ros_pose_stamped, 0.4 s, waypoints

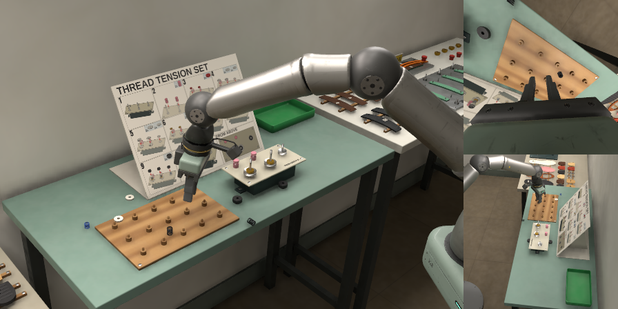R 670 -220 944, 11 -5 -99, 34 94 0, 22. Base. Camera 745 866 1685, -13 -85 -50, -99 13 4
pose: {position: {x: 0.6695, y: -0.2197, z: 0.9437}, orientation: {x: 0.171, y: 0.983, z: -0.013, w: 0.060}}
gripper: {position: 0.0218}
base: {forward: 0.0000, left: 0.0000, turn_left: 0.000}

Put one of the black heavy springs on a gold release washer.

pose: {position: {x: 0.7177, y: -0.1788, z: 0.9246}, orientation: {x: 0.131, y: 0.988, z: -0.009, w: 0.076}}
